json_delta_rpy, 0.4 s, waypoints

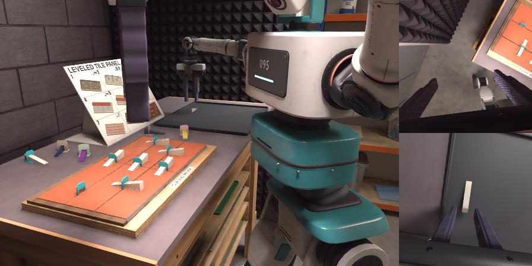R 149 -773 966, 0 1 -100, -84 54 0, 39. L 458 267 1192, 0 0 -100, 0 -100 0, 128. Base. Camera 475 685 1277, -23 -92 -31, -97 24 -1

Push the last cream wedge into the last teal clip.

{"right": {"position": {"x": 1.2, "y": -0.9, "z": -4.8}, "rotation": {"roll": -0.6, "pitch": 0.2, "yaw": 0.0}}, "left": {"position": {"x": -0.1, "y": 0.3, "z": -0.1}}, "base": {"forward": -0.2, "left": 0.0, "turn_left": 0.0}}
